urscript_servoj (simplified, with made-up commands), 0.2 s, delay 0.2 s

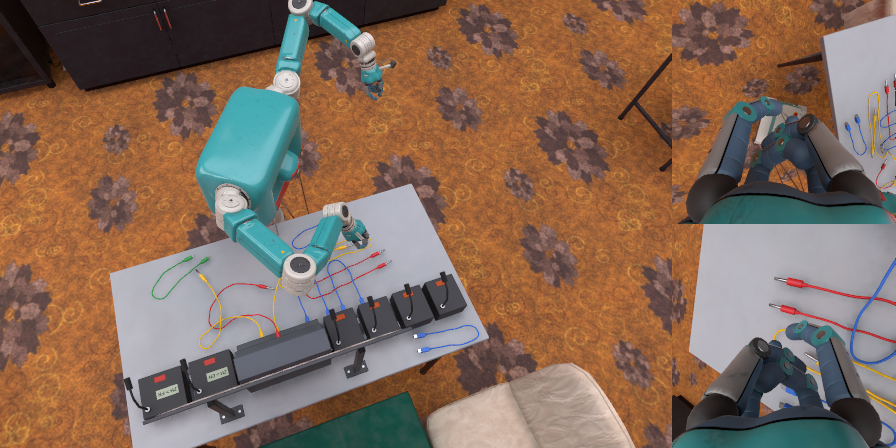R joints 88 53 -91 124 -125 70 91, 457 -142 145, 50 7 -86, -85 -12 -51, 0, tips 0 18 96, 12 0 123, 0 -16 69, -12 0 123. L joints 81 117 -72 129 -71 63 6, 362 415 293, 38 -17 -91, 82 -38 42, 0, tips 0 -18 96, 12 0 123, 0 15 69, -12 0 123. Torso joints 501. Base. Camera 531 -875 1659, -11 45 -88, 96 27 1
right: servoj([1.5328, 0.9176, -1.5888, 2.1599, -2.1818, 1.2136, 1.5947])
right: rq_move(255)
right: set_thumb([0.000, 0.018, 0.096])
right: set_index([0.012, 0.000, 0.123])
right: set_middle([0.000, -0.016, 0.069])
right: set_ring([-0.012, 0.000, 0.123])
left: servoj([1.4178, 2.0484, -1.2546, 2.2509, -1.2379, 1.0946, 0.1046])
left: rq_move(255)
left: set_thumb([0.000, -0.018, 0.096])
left: set_index([0.012, 0.000, 0.123])
left: set_middle([0.000, 0.015, 0.069])
left: set_ring([-0.012, 0.000, 0.123])
set_torso([0.501])
set_base([0.000, 0.000, 0.0000])

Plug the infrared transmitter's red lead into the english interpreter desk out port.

right: servoj([1.5318, 0.9212, -1.5890, 2.1613, -2.1823, 1.2125, 1.5934])
right: set_thumb([0.000, 0.023, 0.085])
right: set_index([0.012, 0.000, 0.122])
right: set_middle([0.000, -0.017, 0.076])
right: set_ring([-0.012, 0.000, 0.122])
left: servoj([1.4179, 2.0451, -1.2534, 2.2511, -1.2401, 1.0955, 0.1085])
left: set_thumb([0.000, -0.024, 0.084])
left: set_middle([0.000, 0.016, 0.075])
set_base([-0.007, 0.010, -0.2321])
